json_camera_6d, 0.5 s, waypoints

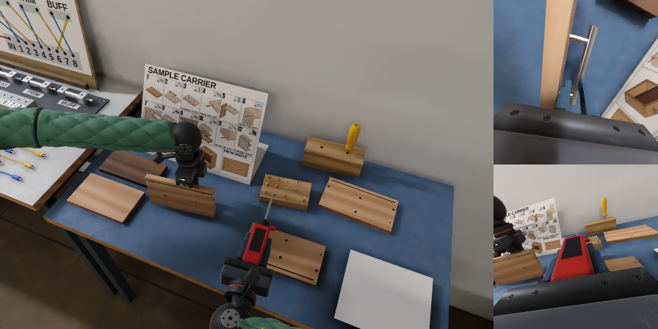R 28 187 867, 29 -69 66, 96 23 -17, 42. L -160 72 1076, 0 67 74, 25 -72 65, 18. Base. Camera 931, 0 -65 -76
{"right": {"position": [0.028, 0.187, 0.867], "rotation": [0.039, -0.684, -0.729, 0.957, 0.235, -0.169], "gripper": 0.042}, "left": {"position": [-0.160, 0.072, 1.076], "rotation": [-0.969, -0.186, 0.165, 0.249, -0.716, 0.653], "gripper": 0.018}, "base": [0.000, 0.000, 0.000]}

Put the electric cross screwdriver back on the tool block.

{"right": {"position": [0.200, 0.080, 0.868], "rotation": [0.208, -0.786, -0.582, 0.913, 0.370, -0.174], "gripper": 0.032}, "left": {"position": [-0.160, 0.073, 1.076], "rotation": [-0.969, -0.186, 0.165, 0.248, -0.716, 0.653], "gripper": 0.000}, "base": [0.000, 0.000, 0.000]}
